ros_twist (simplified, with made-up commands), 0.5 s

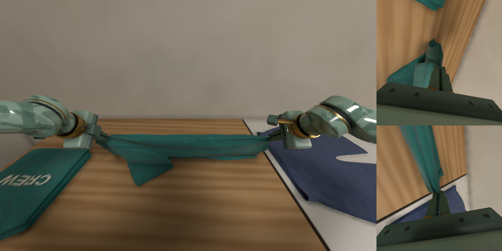R 578 -318 169, 62 0 -79, 79 -1 62, 4. L 577 319 171, 62 -1 -78, 78 0 62, 4. Base. Head 0 34. Camera 205 0 476, 83 0 -56, 0 -100 0

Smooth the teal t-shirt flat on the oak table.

right_twist: {linear: {x: -0.002, y: -0.001, z: 0.000}, angular: {x: 0.00, y: 0.00, z: 0.00}}
right_gripper: {position: 0.005}
left_twist: {linear: {x: -0.001, y: 0.000, z: -0.001}, angular: {x: 0.00, y: 0.00, z: 0.00}}
left_gripper: {position: 0.000}
cmd_vel: {linear: {x: 0.000, y: 0.000}, angular: {z: 0.000}}
head: {pan: 0.00, tilt: 0.00}
